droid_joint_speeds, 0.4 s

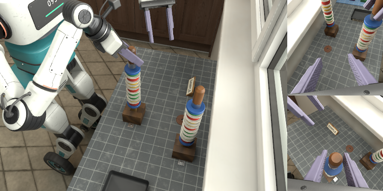R joints 70 28 -43 115 -109 96 20, 480 -32 332, 37 47 -80, 79 -62 0, 42. L joints 67 54 -48 115 -94 76 2, 506 143 301, 40 -51 -76, -79 -61 0, 68. Torso joints 344. Base. Camera 763 -587 870, -27 59 -76, 91 42 0

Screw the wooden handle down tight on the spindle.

[0.66, -0.21, -0.58, -0.63, 0.49, 0.30, 0.04, 0.67, 0.02, -0.01, 0.00, -0.01, 0.01, 0.02, 0.01, 0.47, -0.008, 0.000, 0.000, 0.000]
